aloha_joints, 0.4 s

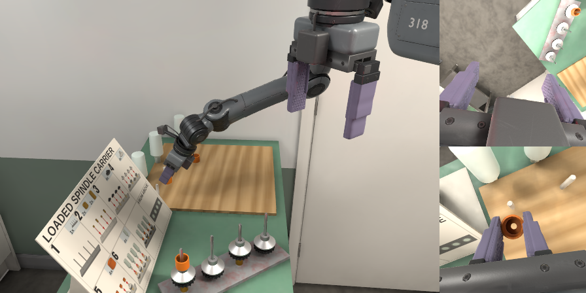R joints -14 27 18 79 -14 -48 -123, 375 -617 101, 32 -39 -86, -77 -63 0, 30. L joints 148 -1 -132 113 -30 39 -157, 392 -3 538, 0 0 -100, 0 -100 0, 94. Torso joints 742. Base. Camera 757 310 738, -47 -74 -47, -84 54 -1
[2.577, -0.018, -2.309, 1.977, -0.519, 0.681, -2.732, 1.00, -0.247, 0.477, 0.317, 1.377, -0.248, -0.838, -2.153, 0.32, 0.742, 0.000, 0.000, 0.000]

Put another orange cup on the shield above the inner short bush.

[2.578, -0.018, -2.308, 1.977, -0.519, 0.682, -2.732, 1.00, -0.292, 0.443, 0.223, 1.593, -0.128, -1.037, -2.081, 0.21, 0.741, 0.000, 0.000, 0.000]
